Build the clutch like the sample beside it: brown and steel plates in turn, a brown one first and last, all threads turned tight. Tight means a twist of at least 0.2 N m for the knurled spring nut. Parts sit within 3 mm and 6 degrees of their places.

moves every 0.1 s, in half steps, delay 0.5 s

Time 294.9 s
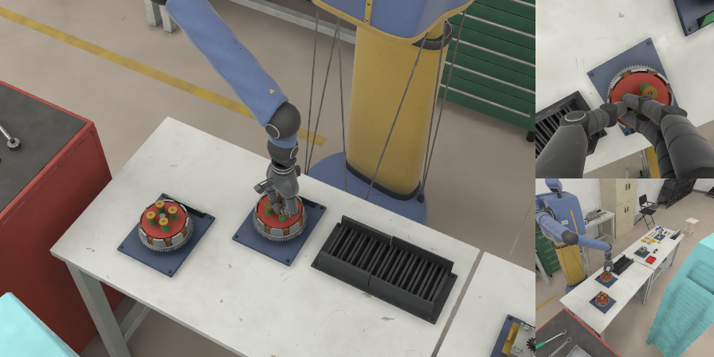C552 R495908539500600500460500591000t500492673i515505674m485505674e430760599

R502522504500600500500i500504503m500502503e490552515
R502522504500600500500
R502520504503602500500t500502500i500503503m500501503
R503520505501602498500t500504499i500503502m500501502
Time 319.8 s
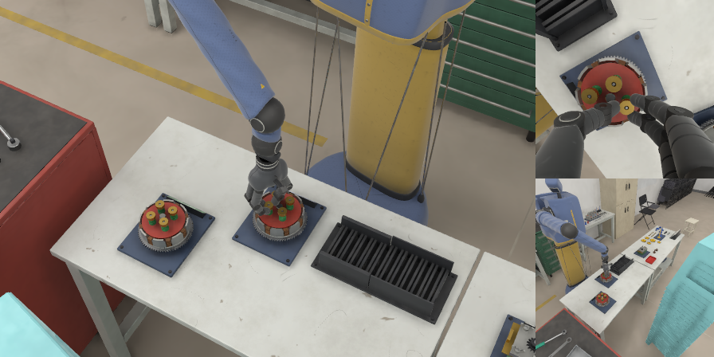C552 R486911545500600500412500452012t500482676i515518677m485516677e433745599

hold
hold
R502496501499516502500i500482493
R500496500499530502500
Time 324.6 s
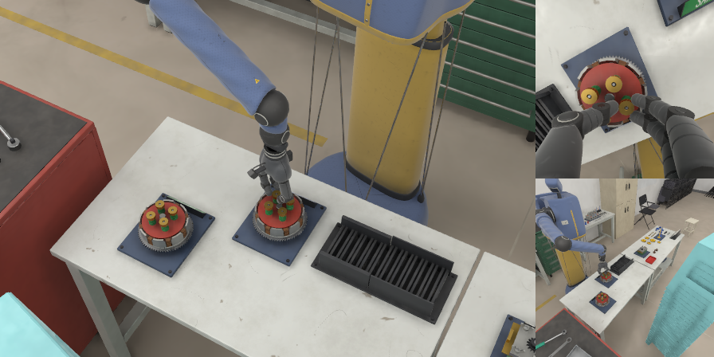C552 R491911554501600500451500587018t500479677i515520678m485520678e419766610

R503496500499516502500t500519492i500484494m500487495
R502496501500528500500t500516493i500486495m500488495
R502496501500534500500t500517492i500485494m500487495
R502496501500532500500t500520491i500483494m500485494
R503498500500520500500t500522489i500481492m500483493
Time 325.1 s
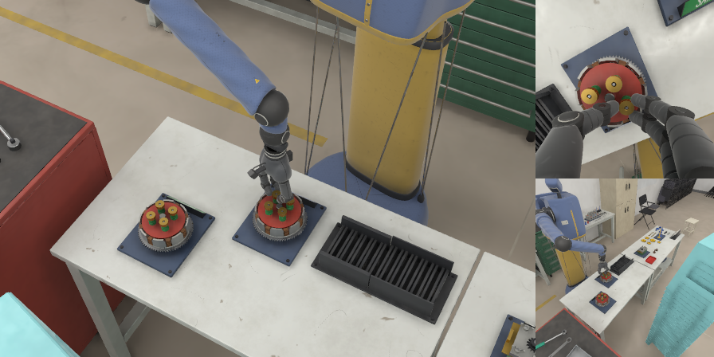C552 R491911554501600500450500587015t500481676i515519678m485518678e419766610

R504498501500508500500t500524489m500482493
hold
Rt500523489i500482493
R504496501500502500500
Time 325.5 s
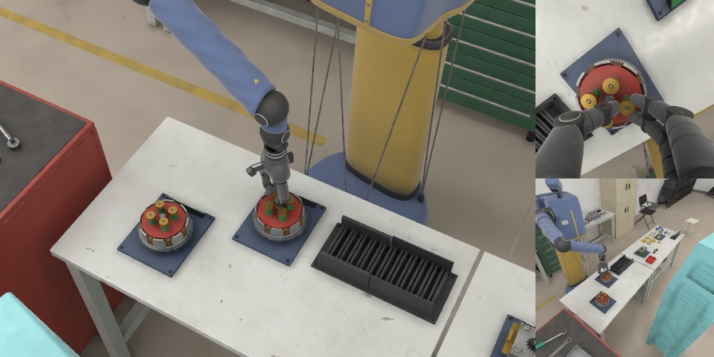C552 R491911553500600499466501594013t500482676i515518678m485517677e418768611

R504496501500514500500
R504496501500528500500
R504496501500534500500
R504498501500534500500
R504498501500522500500
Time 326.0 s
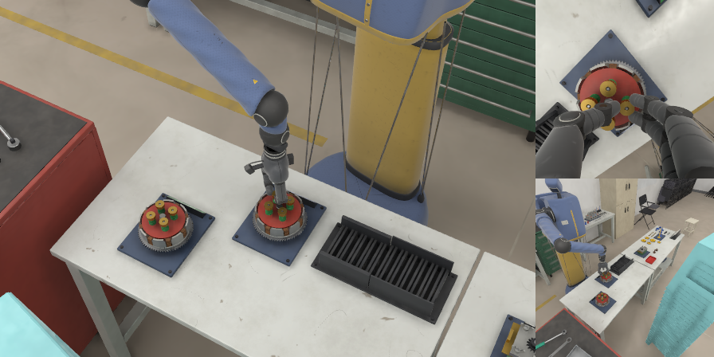C552 R491911553500600499475501597012t500482676i515517677m485517677e417770611

hold
hold
Rt500518492i500487495m500486494
Rt500506498i500496499m500495499
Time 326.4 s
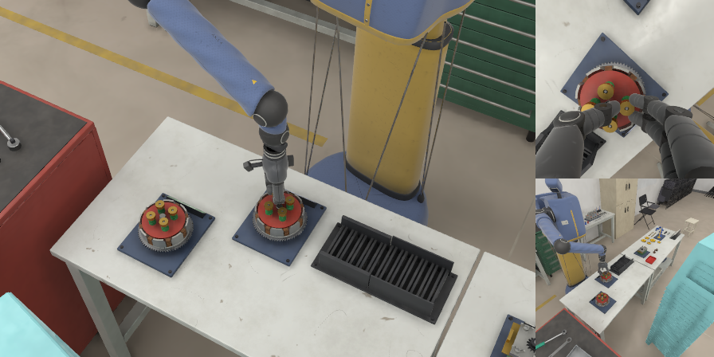C552 R490911553500600499491501600012t500482676i515516677m485517677e416772612

Rt500499500i500501500m500501500
R506498502500502500500t500498500i500502500m500502500
Rt500497500i500503500m500503500
hold
R503498500m500501500
Ri500500499
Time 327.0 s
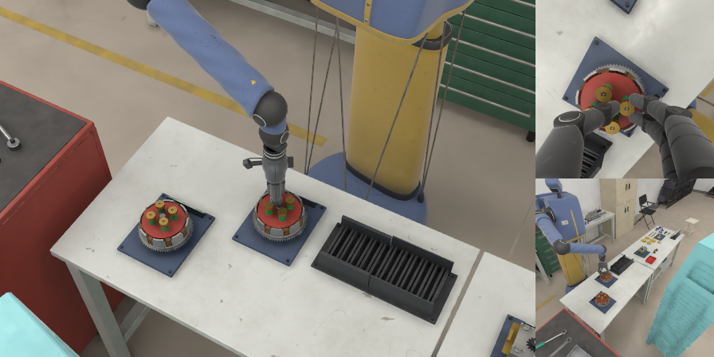C552 R490911553500600499500501600013t500481676i515516678m485518678e416773613

R503496500t500501500
R503492500e503492497
R503486500
R503476500
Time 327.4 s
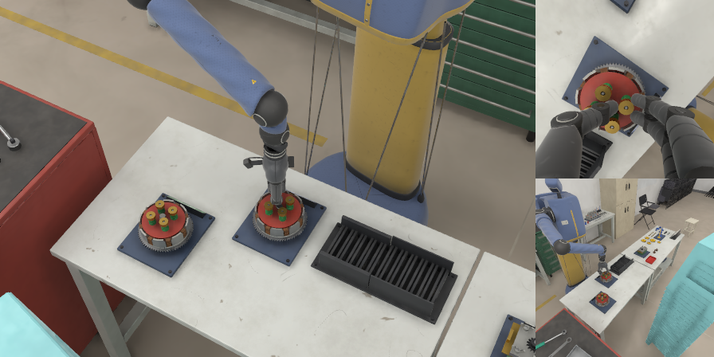C552 R491911554500600499501501600019t500478676i515519678m485521678e416773613

R504470501500502500500
R511470496500516500500t500499500i500501500m500501500
R518476491502534501500t500498500i500502501
R520486488502554501500
R522494489500570500500
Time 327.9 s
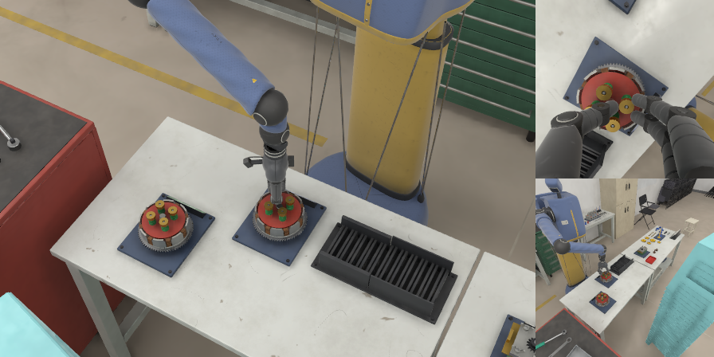C552 R491909553500600499501501600020t500478676i515521677m485521678e416771612

R522498489500582500500e504532498
R522500489500586500500e507528495
R522500489500578500500e511532493
R519504493502562501500
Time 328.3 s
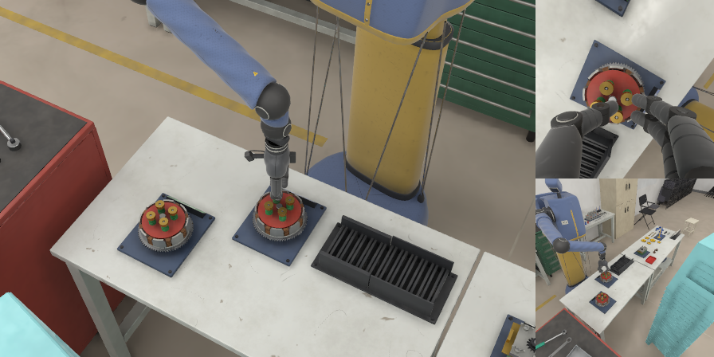C552 R492904553500600499513500599021t500478676i515521677m485522678e416769612

R516512493500540500500
R514524493500520500500
R508530496499508502500
R504528498499502502500
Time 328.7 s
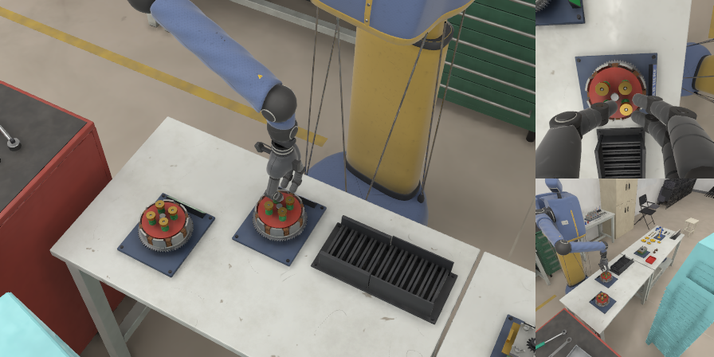C552 R496903550501600499566500575023t500477676i515522678m485522678e418775611

R503516500
Rt500499501
Rt500498501
R503500500
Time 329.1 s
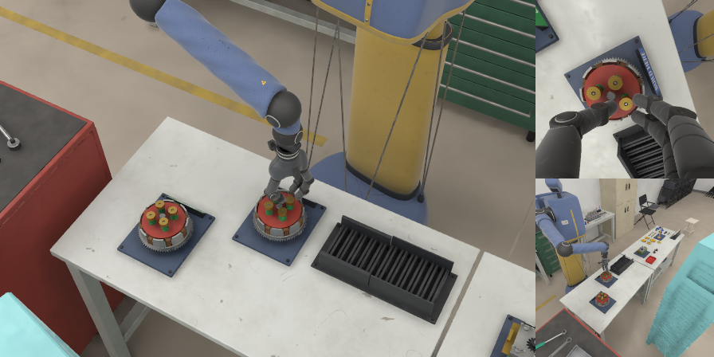C552 R499906549501600500586500551023t500477676i515522678m485522678e420781610

Rt500502501i500496500m500496500
R502502501t500504501i500495500m500495500
R502502501503500500500i500495500
Rt500499500i500499500m500495500
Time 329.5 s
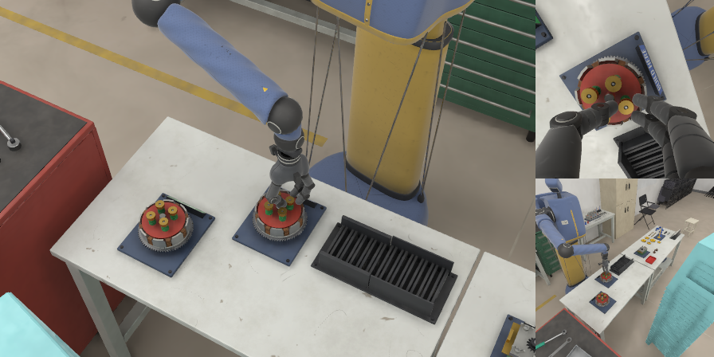C552 R500911548500600499587500549022t500478676i515522678m485522678e421784610

Rt500505498i500495498m500496499
Rt500515494i500488495m500490496
Rt500525489i500481492m500484493
Rt500526488i500480492m500482492
hold
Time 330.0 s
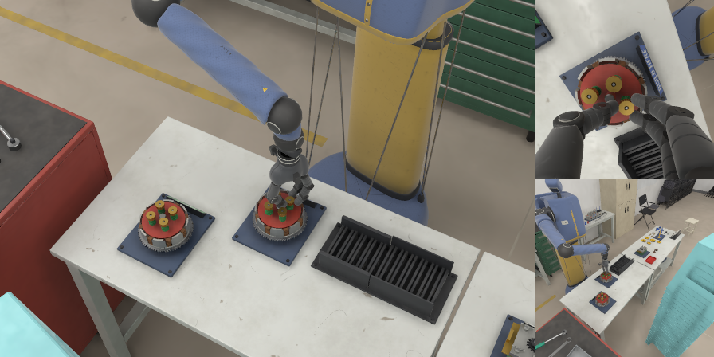C552 R499911548500600500587500549017t500480677i515519679m485519678e421784610

R503500503500514500500
R503500503500528500500
R503500503500534500500
R503500503500532500500
R503500503500522500500
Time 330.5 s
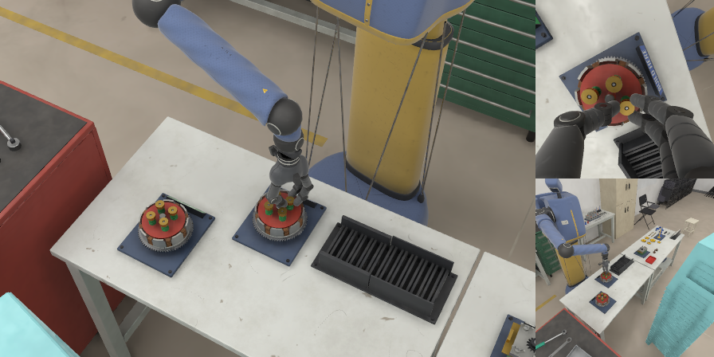C552 R499911548500600500587500549013t500482676i515518678m485516677e421784609

hold
Ri500483493m500480492
hold
R504500498500504500500
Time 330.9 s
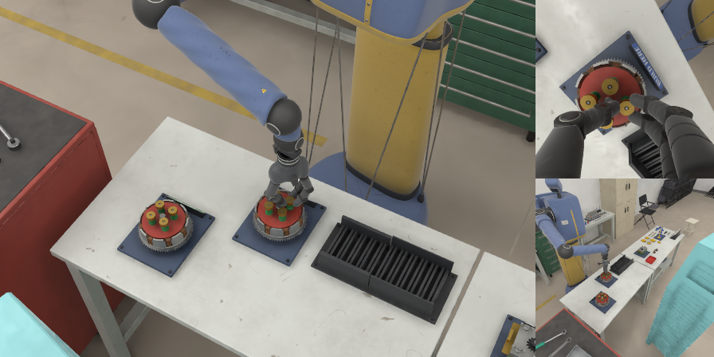C552 R499911548500600500595500532012t500482676i515517677m485517677e420786610

R503500500500516500500e501500498
R504500501500528500500e502486494
R504500498500534500500e506478489
R504500498500534500500
R504500498500524500500
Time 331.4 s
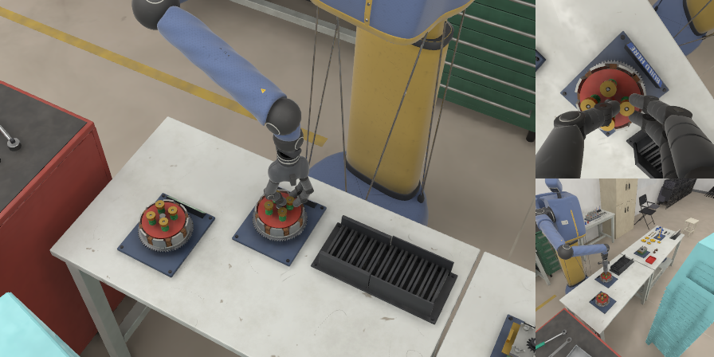C552 R499911549500600500597500526012t500482676i515516677m485518678e420787611

hold
hold
Rt500518492i500488495m500484494
Rt500506498i500496499m500494498
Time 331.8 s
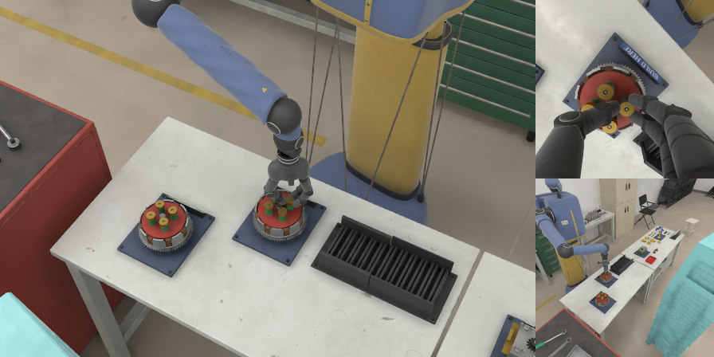C552 R499911549500600500600500510012t500482676i515515677m485518678e421784610

Rt500499500i500501500m500501500
Rt500498500i500502500m500502500
Rt500497500i500503500m500503500
Ri500502500m500503500
Ri500502500m500502500
Rt500498500
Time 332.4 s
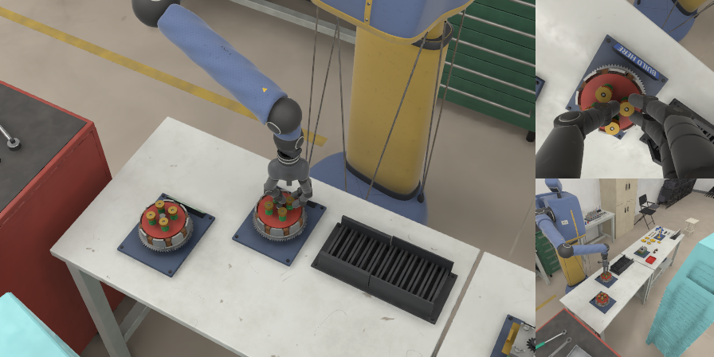C552 R499911549500600500600500500013t500481676i515515677m485518678e421785610

R503498500i500501499
R502492501
R502486501
R503476500t500501500e500484497
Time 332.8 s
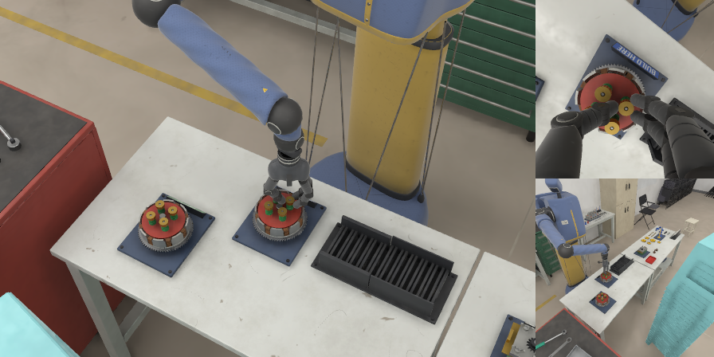C552 R499911549500600500600500499019t500479676i515519678m485521678e421785610

R501470498500502500500i500499500e496476499
R496470492500516500500t500500501i500501501
R493476484502534501500t500499501i500502501e504476493
R493486481502554501500e505472491
R493494481500570500500t500499500e503494497
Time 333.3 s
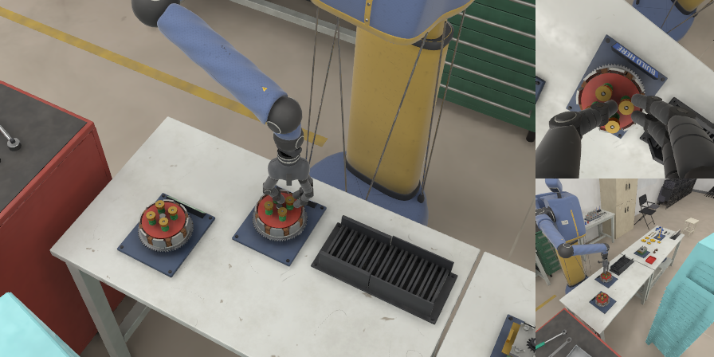C552 R499910549500600500600500499021t500477676i515520677m485522678e420784610

R491498482500582500500e498522506
R491498482500586500500i500501500e498524506
R493500484500578500500e504496495
R494504485499562502500e506492492
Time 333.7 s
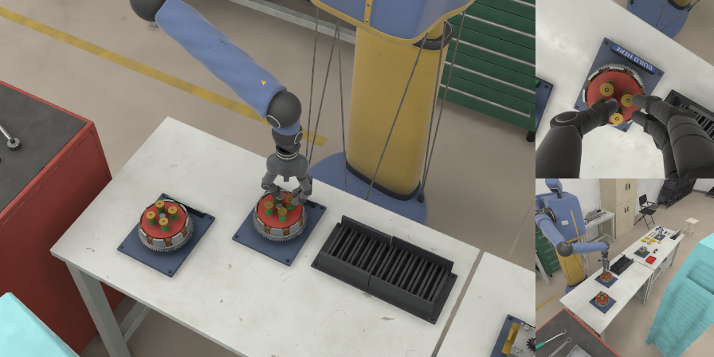C552 R498904547500600500599500487022t500477676i515521678m485522678e420779609

R496512486499538502500e507510495
R498524490500520500500e503520500
R499530494e507526498
R501530498e506526499
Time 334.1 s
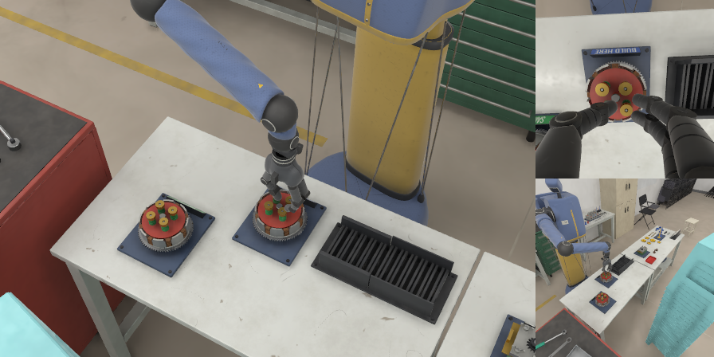C552 R496904543500600501575500434023t500476676i515522678m485522678e420780609

R502516501
hold
R502500501
Rt500498501
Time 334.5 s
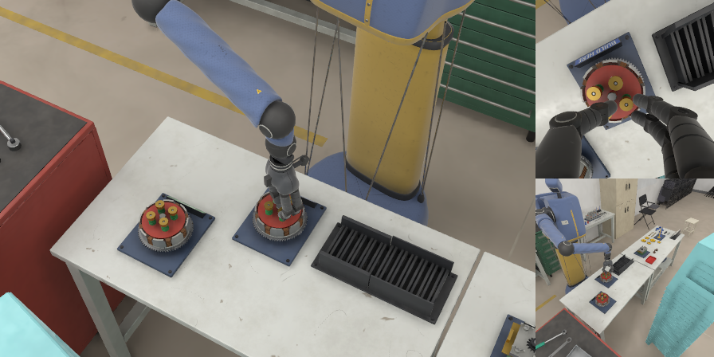C552 R494907540500600500550500413023t500476676i515522678m485522678e422780608

Rt500502501i500497500m500496500
Rt500503501i500496500m500495500
R500498503t500504501m500495500
Rt500505500i500496500m500498500
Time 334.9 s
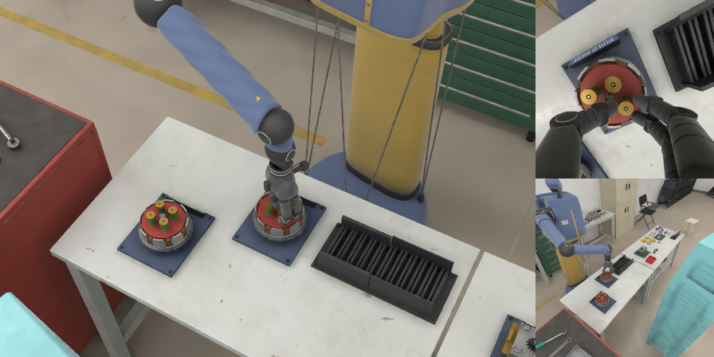C552 R494911540500600500549500413022t500478676i515522678m485522678e422783608

Rt500501500i500499500
Rt500509496i500492497m500491496
Rt500518491i500485494m500484493
Rt500525487i500480491m500479491
R503498500499502502500t500524489
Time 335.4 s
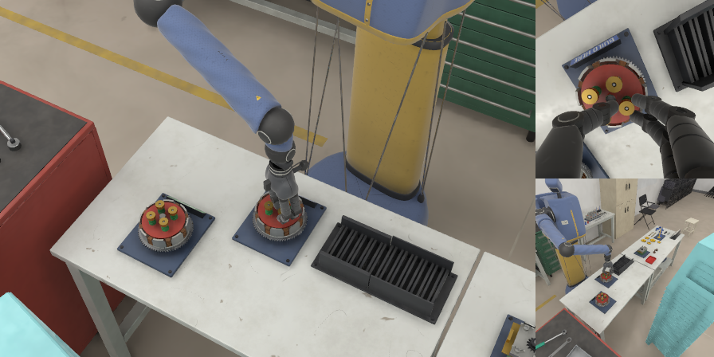C552 R494911540500600501549500413018t500480677i515520678m485519679e422783608

R503498500499514502500t500523489
R504498501500528500500i500481493
R503498500500534500500
R503498500500534500500
R503498500500522500500
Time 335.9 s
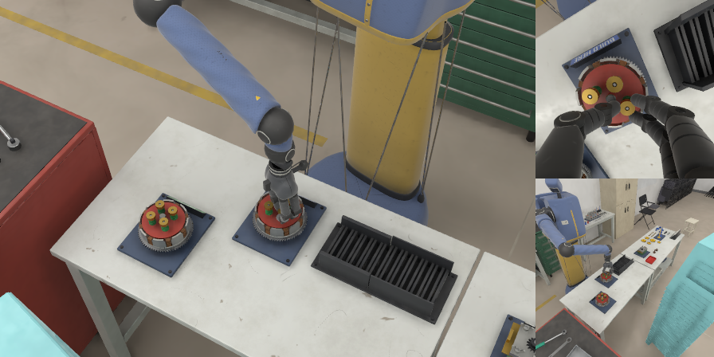C552 R494911540500600500550500413013t500483675i515519677m485518677e422783608

hold
hold
R503498500499516502500
R503498500499532502500e500510503
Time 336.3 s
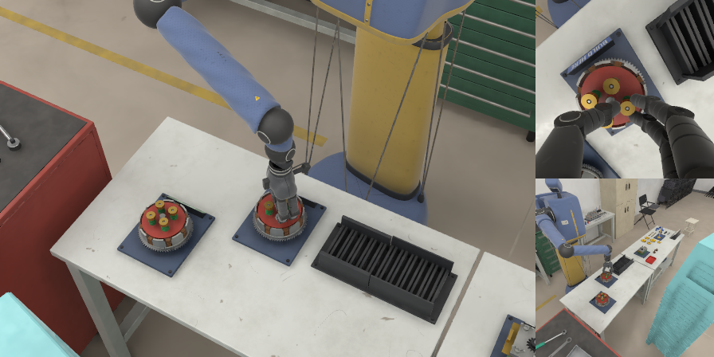C552 R494911540500600500535500406012t500483675i515518677m485517677e422785609

R501498498500536500500
R500498500500534500500
R500498500500522500500i500485493
R498498499
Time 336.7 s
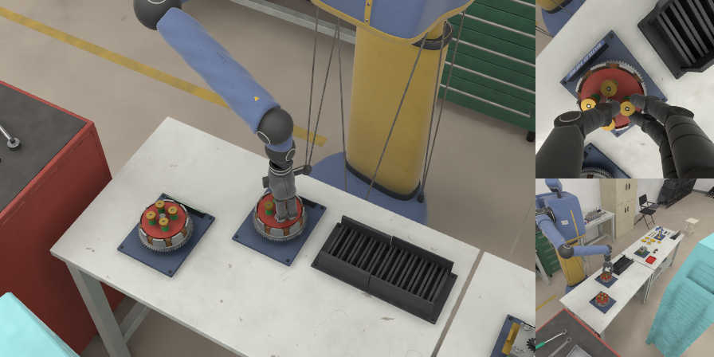C552 R494911540500600500526500403012t500482676i515517677m485517677e421786610

Ri500486494m500477491
hold
Rt500518493i500489496m500483494
R498492499t500506498i500496499m500494498e498482496
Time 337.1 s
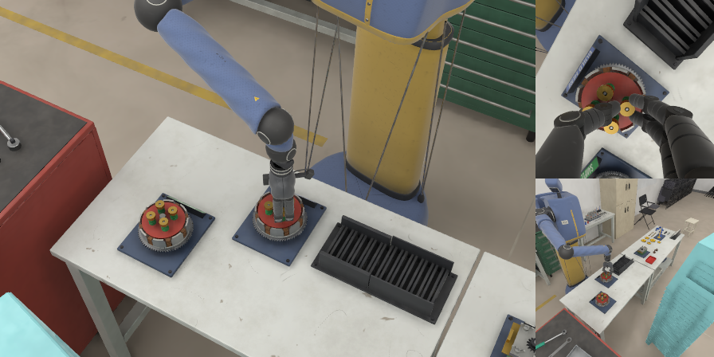C552 R495911540500600500503500400012t500483676i515516677m485519678e421789610

R498486499t500499500i500501500m500501500e498466493
R498474499t500498500i500502500m500502500e500456490
R499462502t500498499i500503499m500503499e497454495
R503452505t500497499i500503499m500504500
R506444508500498500500t500488500i500513500m500512500
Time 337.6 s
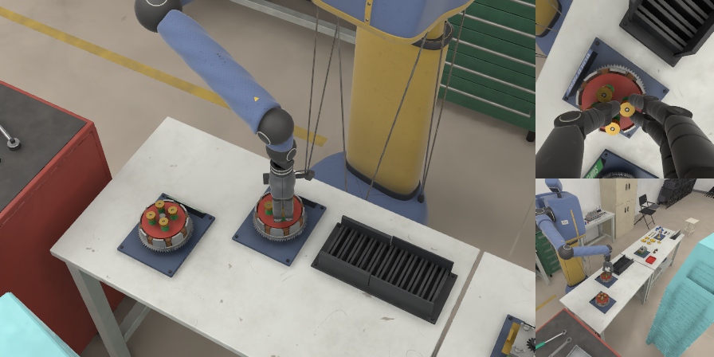C552 R495911540500600500501500400013t500482676i515515677m485519678e421789610

R513442516500484500500t500480501i500521501m500519500e497452497
R518444522502470501500t500474501i500526501m500524500e505420488
R524450530502458501500t500474501i500526501m500524500e506424489
R526456537503450500500t500483500e501446498
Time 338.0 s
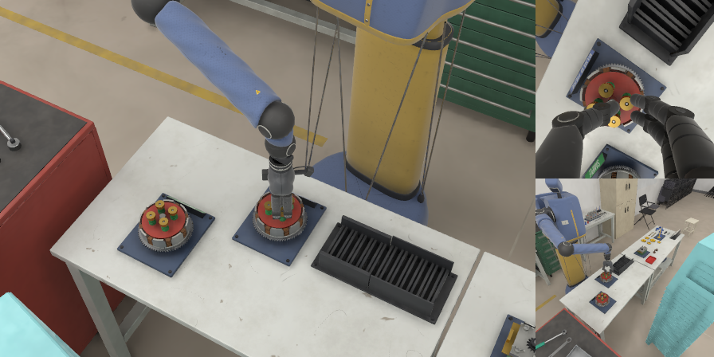C552 R494906540500600500500500400018t500479676i515518677m485522678e421781609

R526458540501448498500e496454505
R528466541501450498500
R526466537500456500500
R523470532502464501500
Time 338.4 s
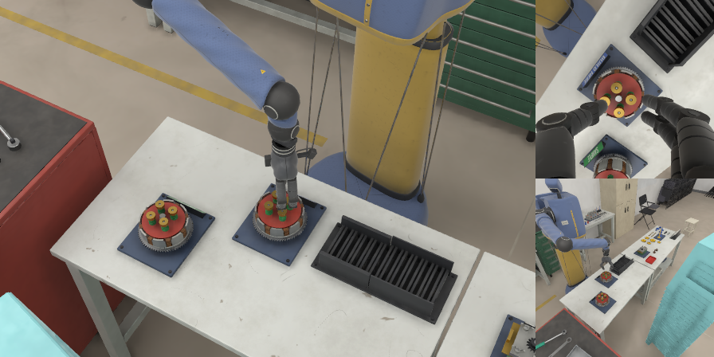C552 R497894544500600499516500401064t500456677i515542678m485543678e420768608

R519472524502476501500
R516476518501488498500
R510486510
hold
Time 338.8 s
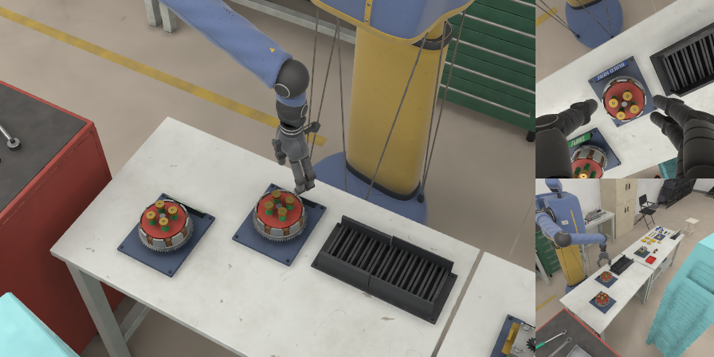C552 R502886553500600499551499414089t500444677i515555678m485555678e420757608

hold
hold
hold
R506498499
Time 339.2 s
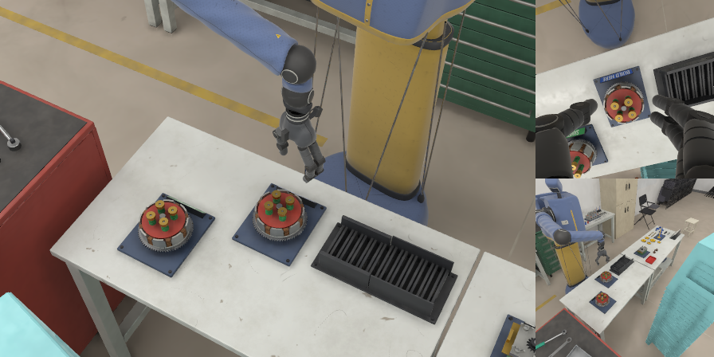C552 R505880558500600500564500423089t500443677i515555678m485555678e420752609

hold
hold
hold
hold
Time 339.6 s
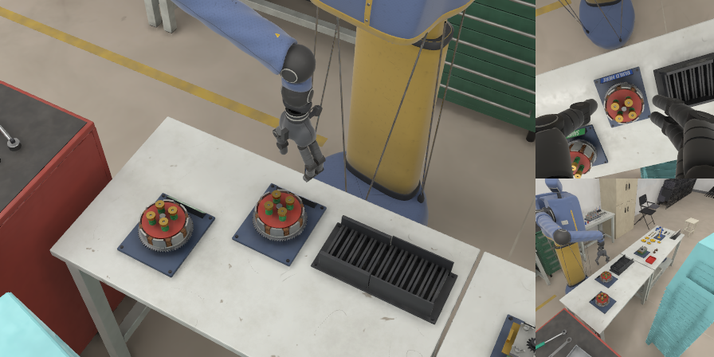C552 R505880558500600500564500423089t500443677i515555678m485555678e420752609

hold
hold
hold
hold
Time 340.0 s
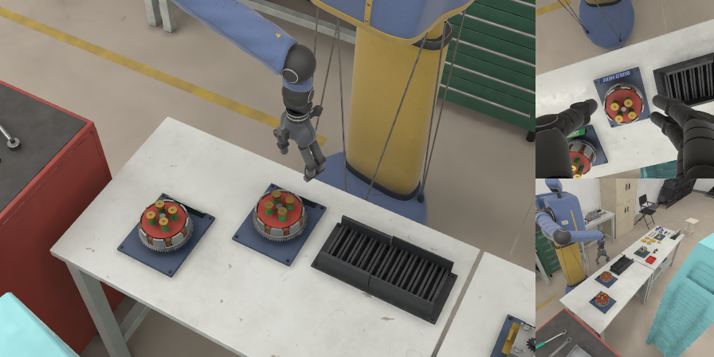C552 R506880558500600500564500423089t500443677i515555678m485555678e420752609

hold
hold
hold
hold
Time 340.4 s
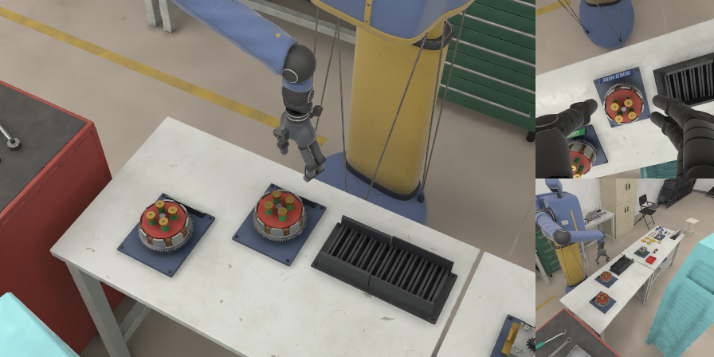C552 R506880558500600500564500423089t500443677i515555678m485555678e420752609

hold
hold
hold
hold
